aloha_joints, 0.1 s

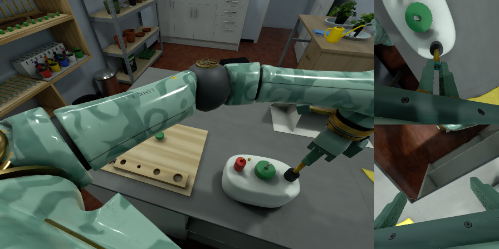R joints 87 78 -90 144 -132 104 -146, 305 -290 189, 0 0 -100, 0 100 0, 110. L joints 94 -9 -84 61 121 -116 0, 502 -93 230, 0 1 -100, 95 -31 0, 10. Torso joints 312. Base. Head 35 47. Camera 141 45 597, 56 39 -74, 57 -82 0
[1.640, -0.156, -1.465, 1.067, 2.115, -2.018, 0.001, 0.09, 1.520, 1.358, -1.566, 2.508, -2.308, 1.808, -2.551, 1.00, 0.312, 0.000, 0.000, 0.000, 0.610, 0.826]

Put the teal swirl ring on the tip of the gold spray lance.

[1.637, -0.158, -1.466, 1.063, 2.112, -2.016, -0.002, 0.35, 1.520, 1.358, -1.565, 2.508, -2.307, 1.808, -2.552, 1.00, 0.312, 0.000, 0.000, 0.000, 0.610, 0.825]
